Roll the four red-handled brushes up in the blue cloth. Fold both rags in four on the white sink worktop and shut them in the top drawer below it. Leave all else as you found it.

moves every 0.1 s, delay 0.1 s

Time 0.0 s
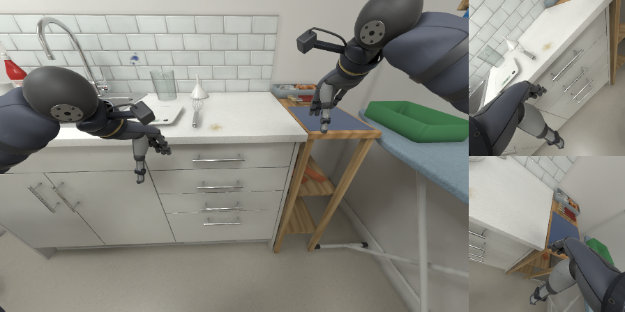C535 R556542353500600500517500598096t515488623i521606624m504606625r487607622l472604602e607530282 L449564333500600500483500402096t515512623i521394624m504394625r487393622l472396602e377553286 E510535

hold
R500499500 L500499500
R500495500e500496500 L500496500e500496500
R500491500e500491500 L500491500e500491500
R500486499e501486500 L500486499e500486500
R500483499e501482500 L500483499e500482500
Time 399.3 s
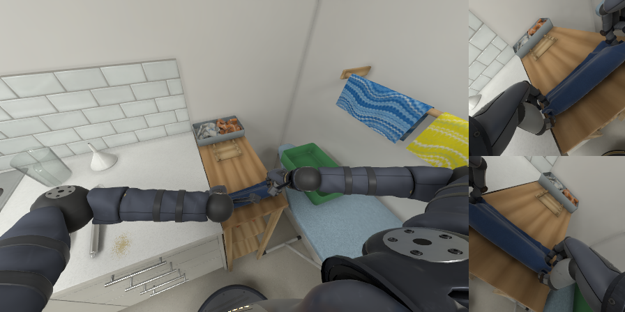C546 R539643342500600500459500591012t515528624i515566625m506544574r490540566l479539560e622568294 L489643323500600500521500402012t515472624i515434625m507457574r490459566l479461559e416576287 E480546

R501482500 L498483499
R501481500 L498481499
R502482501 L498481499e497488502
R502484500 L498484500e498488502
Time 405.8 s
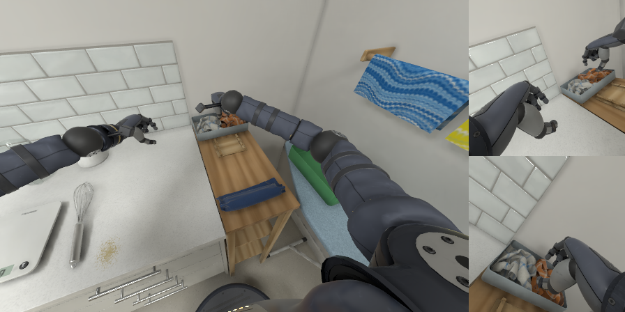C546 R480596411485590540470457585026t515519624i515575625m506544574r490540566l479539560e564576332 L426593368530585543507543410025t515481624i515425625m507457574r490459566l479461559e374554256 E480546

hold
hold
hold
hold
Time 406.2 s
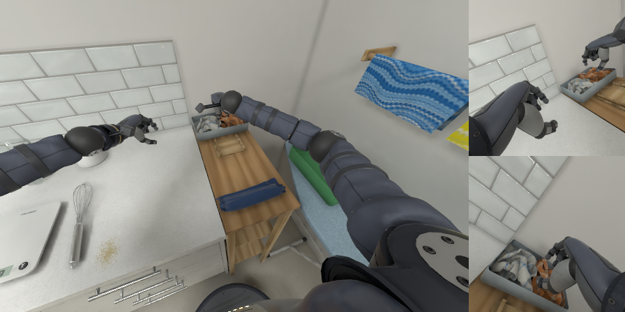C546 R480598412486591539470458586026t515519624i515575625m506544574r490540566l479539560e564576330 L426595368531585542507542410025t515481624i515425625m507457574r490459566l479461559e375553255 E480546

R496505503500502500500t500497500i500502500
R491514511499504500500 L499502502
R487519514498505499500i500502500
R486518514498506499500
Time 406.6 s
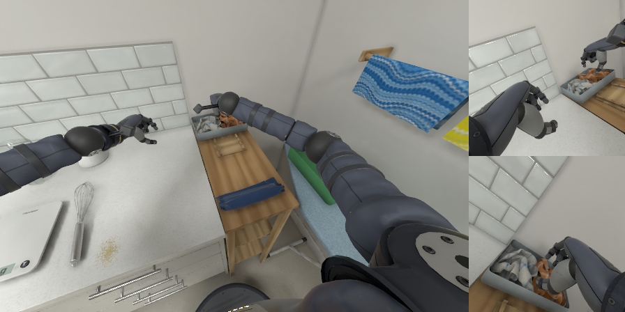C546 R478600414487591539472458587028t515517625i515577625m506544574r490540566l479539560e560577331 L426594368530585543507543410025t515481624i515425625m507457574r490459566l479461559e375554256 E480546

R486517513499507500500
R486518513499507500500
R488517512499506499500
R490514510499505499500
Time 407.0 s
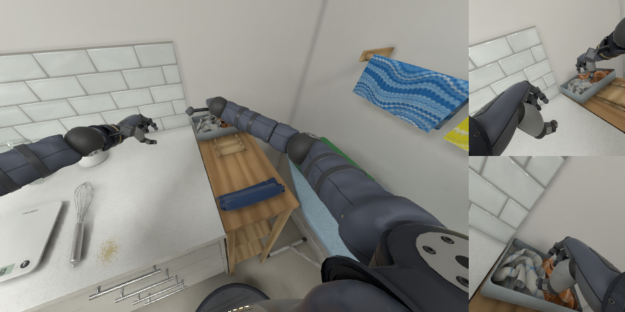C546 R473608420491592538480461590029t515516624i515577625m506544574r490540566l479539560e547578332 L426594369530585543507543410025t515481624i515425625m507457574r490459566l479461559e375554256 E480546

R495508506
hold
hold
R500499499
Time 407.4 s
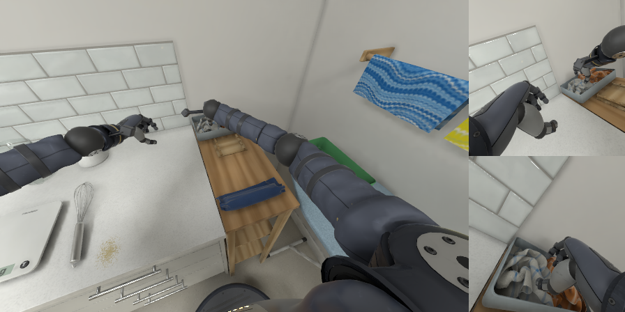C546 R470612422494593537484462591029t515516624i515577625m506544574r490540566l479539560e540578331 L426594368530585543507543410025t515481624i515425625m507457574r490459566l479461559e375554256 E480546

hold
R499503500
R499505501
R500505502
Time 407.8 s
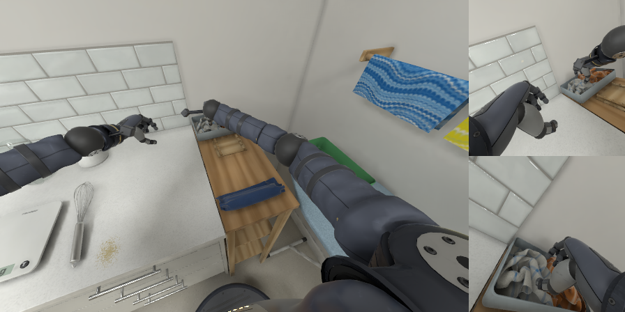C546 R470612422494593537484462591029t515516624i515577625m506544574r490540566l479539560e540578331 L426594368530585543507543410025t515481624i515425625m507457574r490459566l479461559e375554256 E480546

R500505502
R500506501
R499506501
R499505501
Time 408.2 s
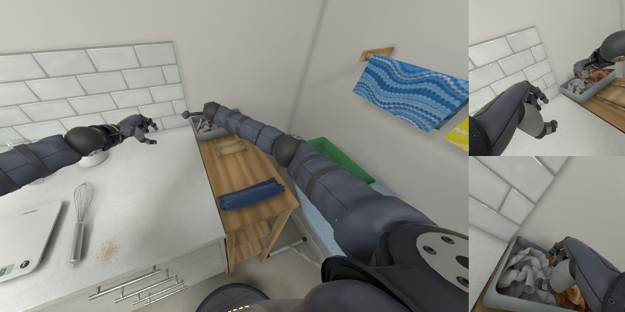C546 R470614423493593537484462591029t515516624i515577625m506544574r490540566l479539560e539579330 L426594368530585543507543410025t515481624i515425625m507457574r490459566l479461559e375554256 E480546

R499505501
R500505502
R500505502
R499505501
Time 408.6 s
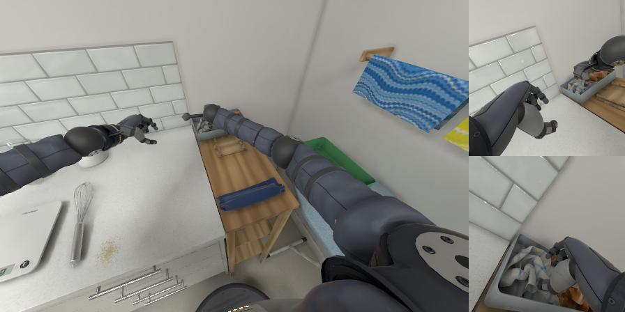C546 R469617424494593537484462591029t515516624i515577625m506544574r490540566l479539560e537579330 L426594368530585543507543410025t515481624i515425625m507457574r490459566l479461559e375554256 E480546

R499505501
R499505501
R500505501
R500506501
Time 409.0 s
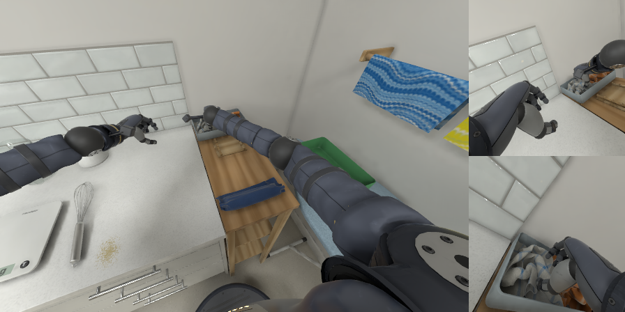C546 R469619424493593537484462591029t515516624i515577625m506544574r490540566l479539560e536580329 L426594368530585543507543410025t515481624i515425625m507457574r490459566l479461559e375554256 E480546

R499506502
R499505502
R500505501
R500505501
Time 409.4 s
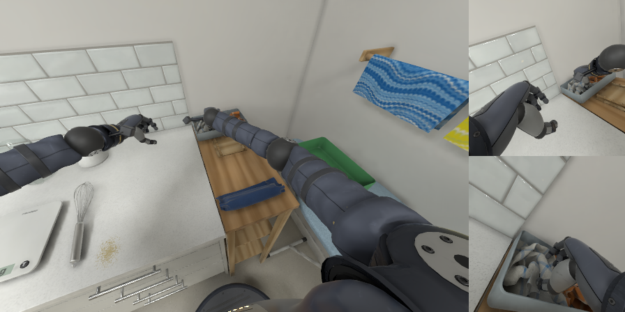C546 R469622425493593537484462591029t515516624i515577625m506544574r490540566l479539560e534581329 L426594368530585543507543410025t515481624i515425625m507457574r490459566l479461559e375554256 E480546

R500505501
hold
hold
hold
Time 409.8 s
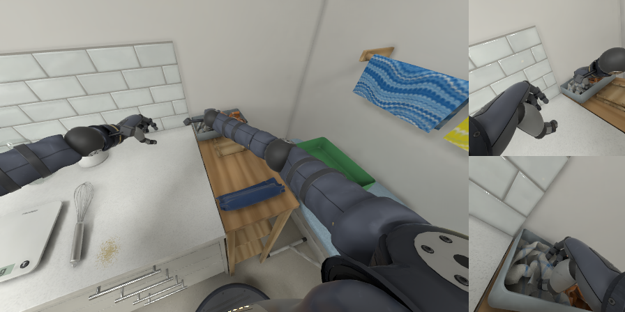C546 R469623425493593537484462591029t515516624i515577625m506544574r490540566l479539560e533581328 L426594368530585543507543410025t515481624i515425625m507457574r490459566l479461559e375554256 E480546

Rt501506500i500495500
R500500500
Rt500506500i500495500
Rt500505500i500495500
Rt500504500
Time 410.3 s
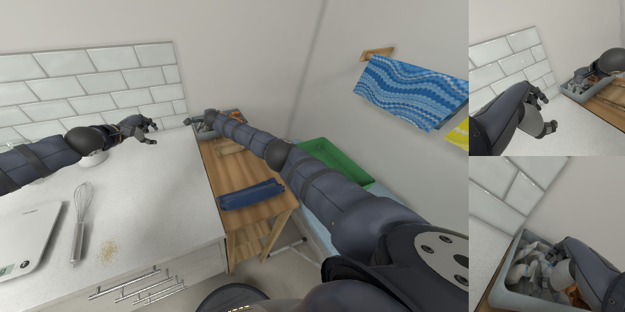C546 R469623425493593537484462591022t515521625i515573625m506544574r490540566l479539560e533581328 L426594368530585543507543410025t515481624i515425625m507457574r490459566l479461559e375554256 E480546

Rt500504500i500496500
Rt500505500i500495500
Rt500505500
Rt500505500i500495500
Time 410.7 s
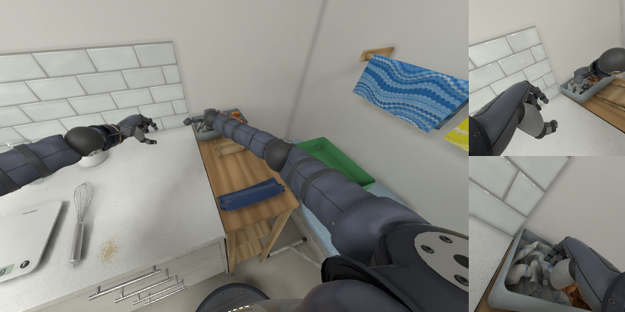C546 R469623425493593537484462591014t515526625i515568625m506544574r490540566l479539560e533581328 L426594368530585543507543410025t515481624i515425625m507457574r490459566l479461559e375554256 E480546

Rt500505500i500495500
Rt500505500i500495500
Rt500505500i501495500
Rt500505500i501495500
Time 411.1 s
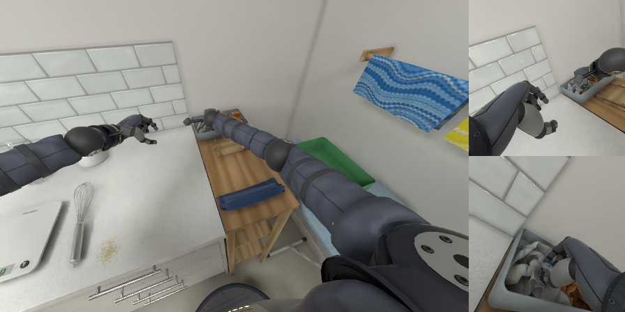C546 R469623425493593537484462591004t515533625i516561626m506544574r490540566l479539560e533581328 L426594368530585543507543410025t515481624i515425625m507457574r490459566l479461559e375554256 E480546

Rt500505500i501495500
Rt499505500i500495500
Rt499506500i500495500
Rt500507500i500494500
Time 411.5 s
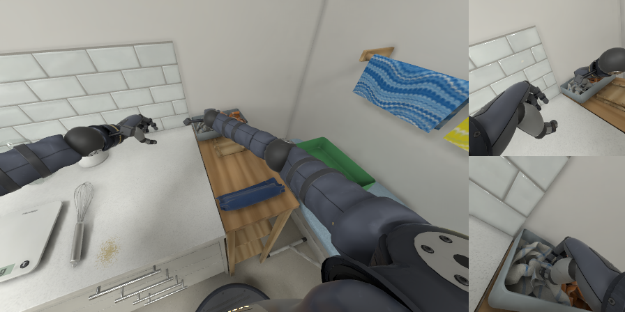C546 R469623425493593537484462591000t515539625i516556626m506544574r490540566l479539560e533581328 L426594368530585543507543410025t515481624i515425625m507457574r490459566l479461559e375554256 E480546

Rt500507499i501493498
Rt500507499i501492498
Rt501511496i502490497
Rt502522492i504481492m500500497r500500497l500500498
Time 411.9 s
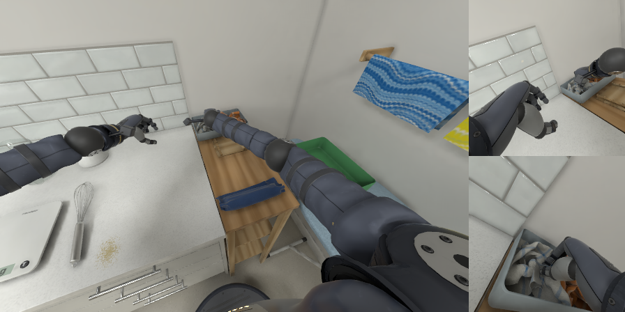C546 R469623425493593537484462591000t515539626i516553626m506544574r490540566l479539560e533581328 L426594368530585543507543410025t515481624i515425625m507457574r490459566l479461559e375554256 E480546

Rt503530488i505473487l501500497
Ri505473487m500500497r500500497
Rm500500497r500500497l501501497
Rm500500497r500500497
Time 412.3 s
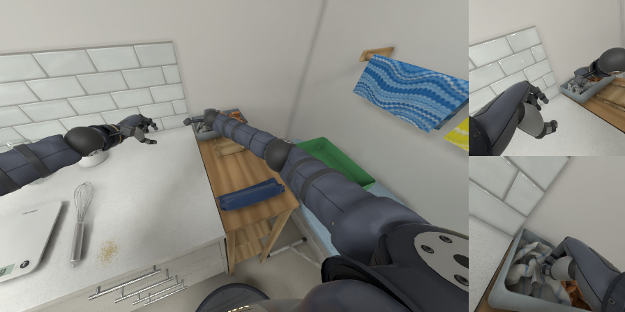C546 R469623425493593537484462591000t515541626i517554626m506544571r490540563l479539557e533581328 L426594368530585543507543410025t515481624i515425625m507457574r490459566l479461559e375554256 E480546

Rm500500497r500500497l500500498
Rm500500497r500500497l500500498
Rm500500497l500500498
Rm500500497r500501498l500501498
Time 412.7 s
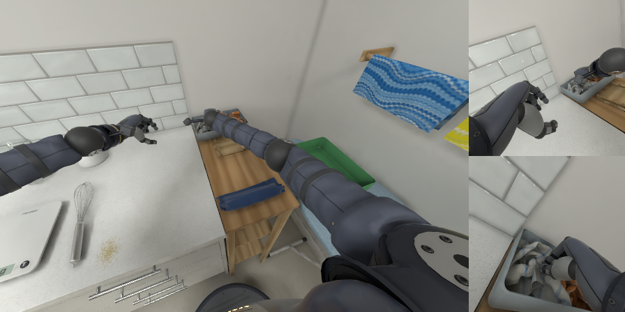C546 R469623425493593537484462591000t515541626i517554626m506544567r490540559l479540554e533581328 L426594368530585543507543410025t515481624i515425625m507457574r490459566l479461559e375554256 E480546

Rm500500497
Rm500501498r500501498l500501499
Rr499501499l500501499
Rm500501499
Rr500501499l500501499
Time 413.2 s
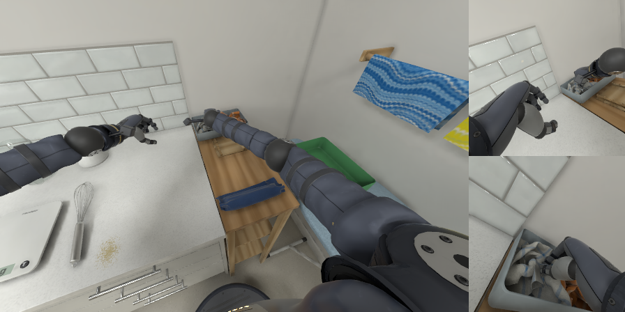C546 R469623425493593537484462591000t515541626i517554626m506545563r490542556l478542551e533581328 L426594368530585543507543410025t515481624i515425625m507457574r490459566l479461559e375554256 E480546

Rr500502499
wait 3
R500492499499501500500
R500483498
R500476497e509490505
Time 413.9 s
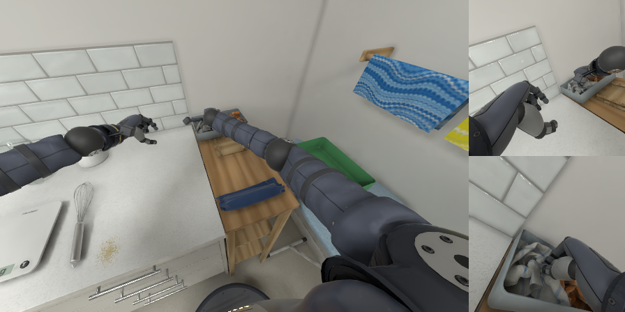C546 R469621425494593537484463592000t515541626i517554626m506545563r490543556l478542551e533580328 L426594368530585543507543410025t515481624i515425625m507457574r490459566l479461559e375554256 E480546

R501473496
R501470495501499501500
R499468493502498501500
R498468492503497501500
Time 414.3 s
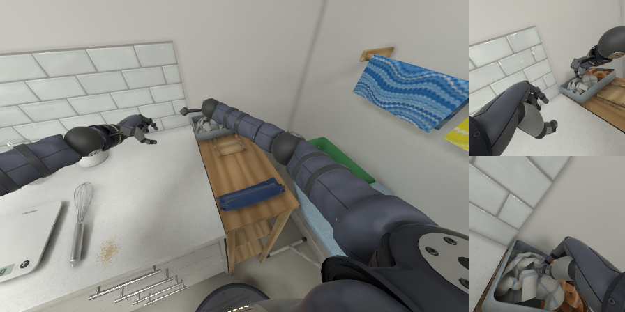C546 R469609423493592538484462591000t515541626i517554626m506545563r490543556l478542551e538577331 L426594368530585543507543410025t515481624i515425625m507457574r490459566l479461559e375554256 E480546

R498468491504497501500
R498471490504497501500
R498474491504497501500e512493503
R498477493503497500500e510492502
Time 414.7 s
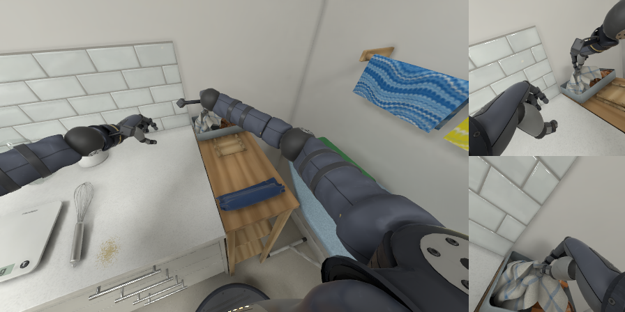C546 R467596420490590542481456588000t515541626i517554626m506545563r490543556l478542551e543575332 L426594368530585543507543410025t515481624i515425625m507457574r490459566l479461559e375554256 E480546

R499481495502497500500e507493502
R499489496
hold
hold
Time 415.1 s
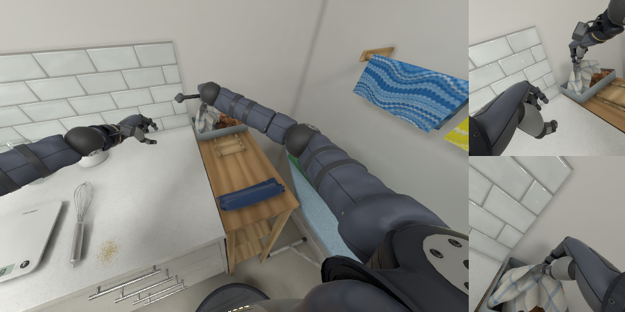C546 R467590418488589544478454586000t515541626i517554626m506545563r490543556l478542551e546572333 L426594368530585543507543410025t515481624i515425625m507457574r490459566l479461559e375554256 E480546

R500500501501500500500
R500500500
hold
hold
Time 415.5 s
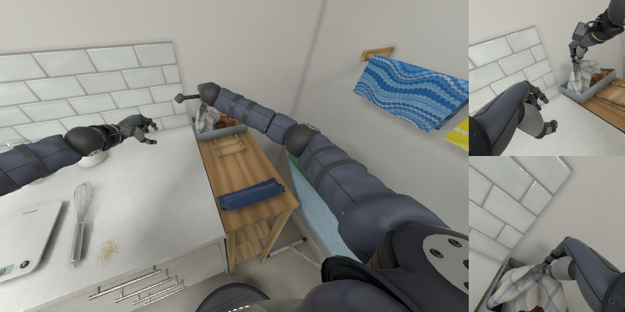C546 R467590418488588545478453586000t515541626i517554626m506545563r490543556l478542551e547572333 L426594368530585543507543410025t515481624i515425625m507457574r490459566l479461559e375554256 E480546

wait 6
R500492499501499501500 L498498497500500498500t500503500i500498500
R499483498502498501500 L496497494500500497500
R499478497502498501500 L495496493500500496500i500498500
R499477496503498501500t503529488 L495495492501501495500
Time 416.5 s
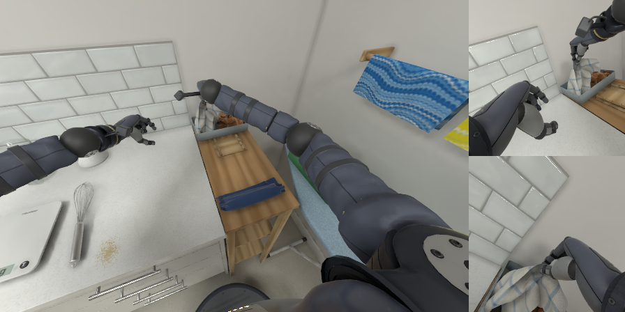C546 R467585417486587547477452584000t515541626i517554626m506545563r490543556l478542551e547571333 L425594367533584543508542410028t515483624i515423625m507457574r490459566l479461559e374554254 E480546

R500476496503498501500 L494495492501501495500
R500475496503498501500 L493495492500501495500
R499473496503497501500 L493495491500500495500
R499472496504497501500e506488502 L493495490501500494500
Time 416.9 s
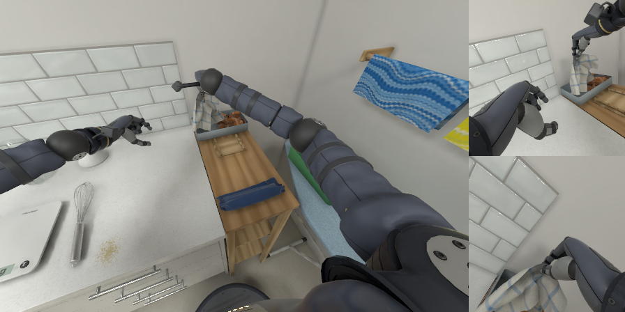C546 R466575416483585550475448581000t515541626i517554626m506545563r490543556l478542551e549568334 L422591364540581543511542410029t515484624i515423625m507457574r490459566l479461559e372552250 E480546

R498470493504497501500 L493495489500501494500
R498469490504497501500 L492495488499502494500
R498472485505496502500 L492496487499502493500
R497475479506496502500 L494497487499502493500
